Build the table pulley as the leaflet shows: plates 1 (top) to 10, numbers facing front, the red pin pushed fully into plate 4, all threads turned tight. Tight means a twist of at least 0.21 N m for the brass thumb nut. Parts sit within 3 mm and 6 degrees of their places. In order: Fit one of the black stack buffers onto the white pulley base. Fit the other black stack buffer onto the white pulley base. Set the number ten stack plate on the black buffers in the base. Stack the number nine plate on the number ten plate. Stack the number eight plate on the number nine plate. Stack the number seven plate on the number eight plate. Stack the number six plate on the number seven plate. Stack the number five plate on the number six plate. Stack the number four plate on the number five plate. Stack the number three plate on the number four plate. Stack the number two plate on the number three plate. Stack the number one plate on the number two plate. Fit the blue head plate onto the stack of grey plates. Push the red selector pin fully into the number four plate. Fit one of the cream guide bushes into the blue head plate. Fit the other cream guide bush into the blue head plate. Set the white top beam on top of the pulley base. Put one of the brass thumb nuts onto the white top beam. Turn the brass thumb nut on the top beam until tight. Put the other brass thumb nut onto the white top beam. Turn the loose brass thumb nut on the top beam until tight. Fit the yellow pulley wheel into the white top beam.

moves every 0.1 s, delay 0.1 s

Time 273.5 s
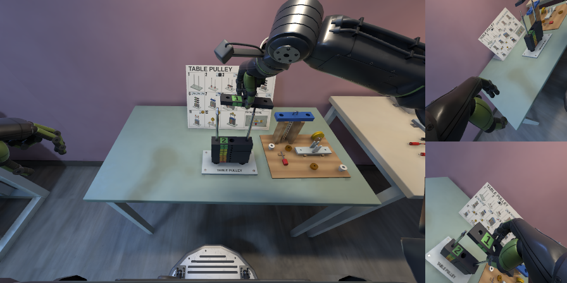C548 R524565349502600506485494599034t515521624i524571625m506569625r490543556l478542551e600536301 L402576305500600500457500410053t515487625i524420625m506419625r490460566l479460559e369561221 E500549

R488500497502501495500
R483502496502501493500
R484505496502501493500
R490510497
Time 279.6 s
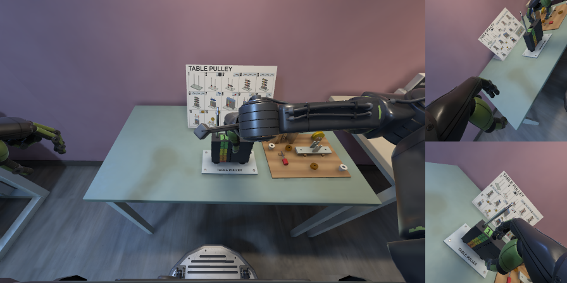C548 R518593332508599509486492599052t515513624i523580625m506580626r490540566l478539559e596546305 L402575305500600500457500410053t515487625i524420625m506419625r490460566l479460559e370561221 E500549

R559495502499505499500e549499461
R557496518499504499500e541500461
R550498534499503499500e530503468
R546499544499502498500e519502477
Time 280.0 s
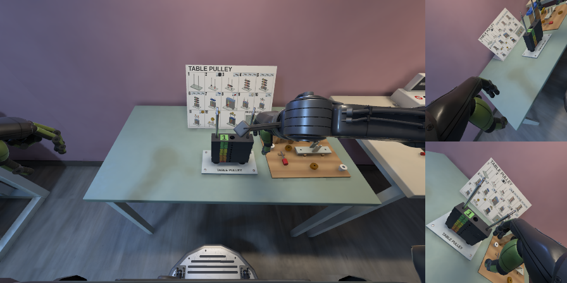C548 R541590332509599507492493599056t515511624i523582625m506582626r490540566l478539559e615546290 L402575305500600500457500410053t515487625i524420625m506419625r490460566l479460559e369561221 E500549

R545499548
R545498548500501499500
R545499547500502499500
R545499547500502499500
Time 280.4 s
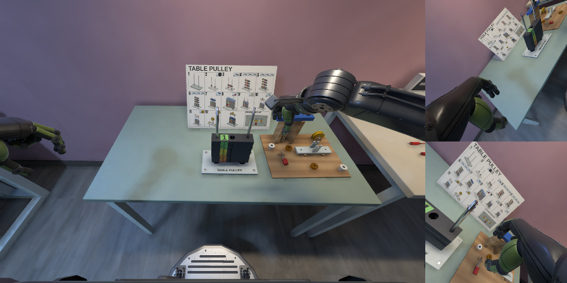C548 R563590355511599505494495600056t515511624i523582625m506582626r490540566l478539559e621548282 L402575305500600500457500410053t515487625i524420625m506419625r490460566l479460559e369561221 E500549

R545499547500502499500
R541501545500501498500
R536505539500501498500e491500512
R525511527e494501508
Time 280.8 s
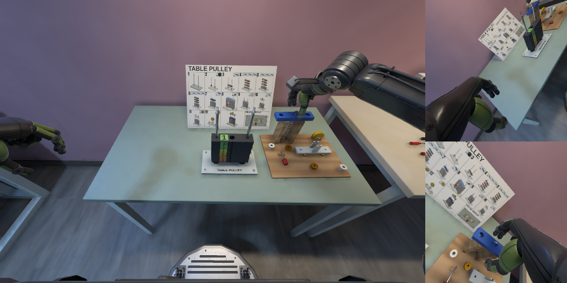C548 R581590374513599504496497600056t515511624i523582625m506582626r490540566l478539559e619549285 L402575305500600500457500410053t515487625i524420625m506419625r490460566l479460559e369561221 E500549

R511518513
R501518502
hold
R500501499
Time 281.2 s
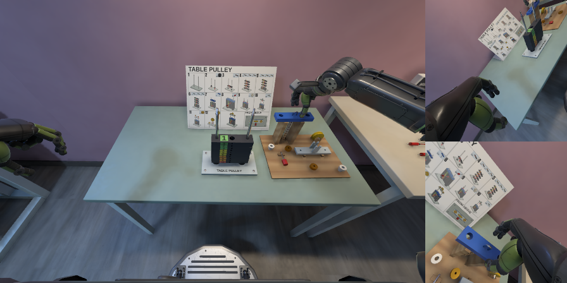C548 R586598379514599504497497600056t515511624i523582625m506582626r490540566l478539559e618551286 L402576305500600500457500410053t515487625i524420625m506419625r490460566l479460559e369561221 E500549

R500499499
hold
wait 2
R499499500
hold
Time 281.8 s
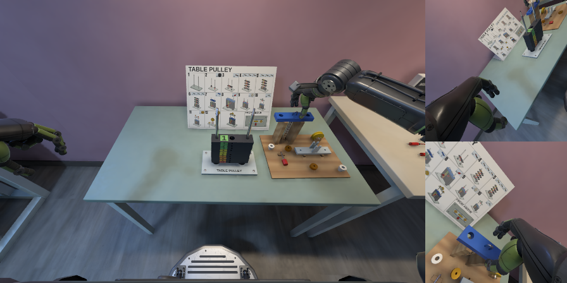C548 R586598379514599504497496600056t515511624i523582625m506582626r490540566l478539559e618551286 L402576305500600500457500410053t515487625i524420625m506419625r490460566l479460559e369561221 E500549

hold
hold
R500504499
R499509499
R499514499
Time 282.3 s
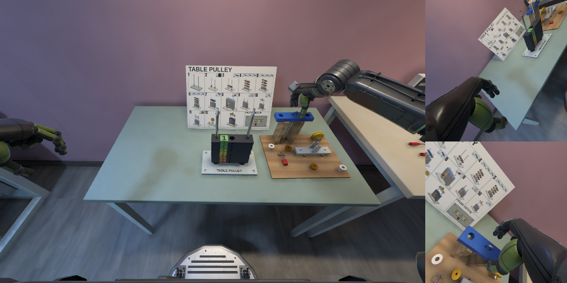C548 R585599379514599504497496600056t515511624i523582625m506582626r490540566l478539559e618552286 L402576305500600500457500410053t515487625i524420625m506419625r490460566l479460559e369561221 E500549

R499515499t500506500i500495500m500495500
R499513499
R500508499i500495500m500495500
R500503499t500504500i500495500m500494500
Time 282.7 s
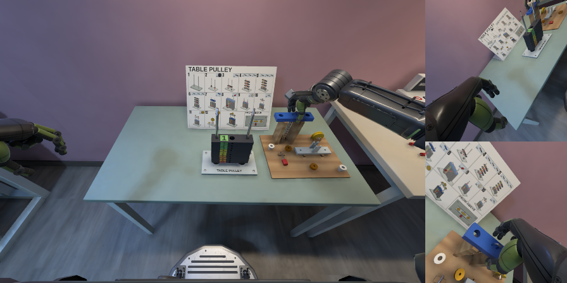C548 R585605379514599504497496600047t515516624i523578625m506578626r490540566l478539559e618554286 L402576305500600500457500410053t515487625i524420625m506419625r490460566l479460559e369561221 E500549

Rt500504500i500495500m500494500
Ri500495500m500494500
Rt500504500i500495500m500494500
Rt500499500i500498500m500499499
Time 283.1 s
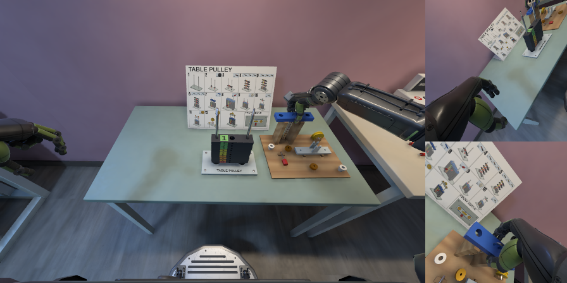C548 R585606379514599504497496600037t515519625i523572626m506571626r490540566l478539559e618555286 L402576305500600500457500410053t515487625i524420625m506419625r490460566l479460559e369561221 E500549

Rt500508498i500497499m500496498r500500499l501500499
Rt501517496i500494498m500492497r500500497l501500497
Rt502524494i499490497m500489496
Ri499490498r500500497
Ri499490498m499488496r500500497l501500498
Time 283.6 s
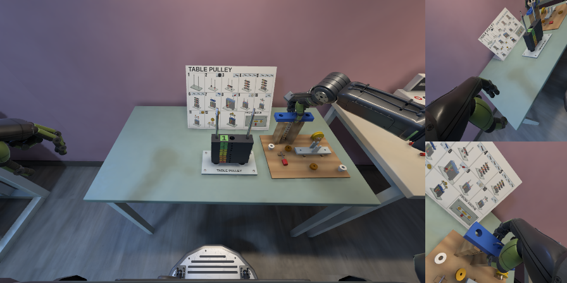C548 R585606379514599504497496600035t515521624i524571625m507571625r490540563l479539557e618555286 L402576305500600500457500410053t515487625i524420625m506419625r490460566l479460559e369561221 E500549

R501497500l501501498
R501488500r500500497l500501498
R500475499r500500497l500500498
R499455500
R499439499i499490498m500489497r500501497l500501498e497477503
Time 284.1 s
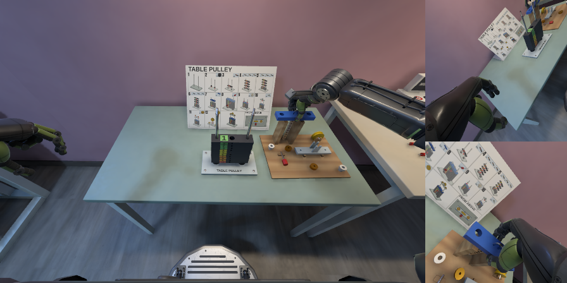C549 R585600379514599504497497600035t516521624i524571625m506571625r490540559l479540554e618552286 L402576305500600500457500410053t515487625i524420625m506419625r490460566l479460559e369561220 E500549

R499430498e496474503
R497431496e494475504
R483441489500501500500m499489496r499501499l500501499e493476504
R467458480e492481505
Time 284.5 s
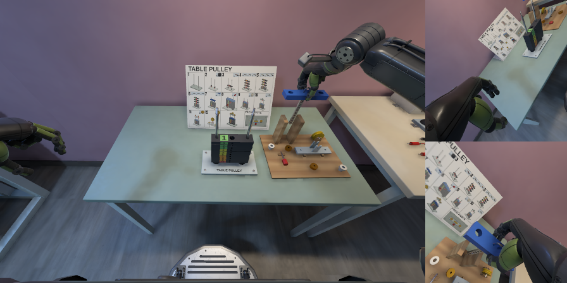C548 R585576379514599504497496600035t516521624i524571625m507571626r490541557l479541552e617543287 L402576305500600500457500410053t515487625i524420625m506419625r490460566l479460559e369561221 E500549

R451475479500501500500e488484509
R440486482r500502499l500500499
R435494485
R434496487500501500500
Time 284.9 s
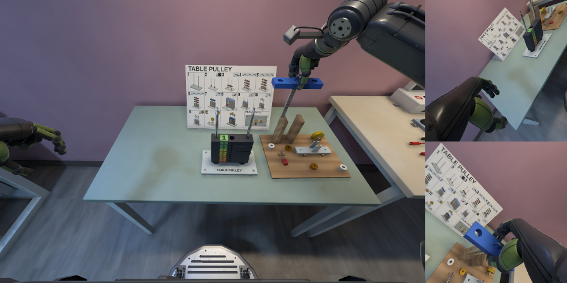C548 R562564370514599504498496600035t516521624i524571625m506571626r490542556l478542551e608535294 L402576305500600500457500410053t515487625i524420625m506419625r490460566l479460559e369561221 E500549

R435496487e464488525
R435495487e461487523
R437495486499501501500e459488521
R442497484e459490518
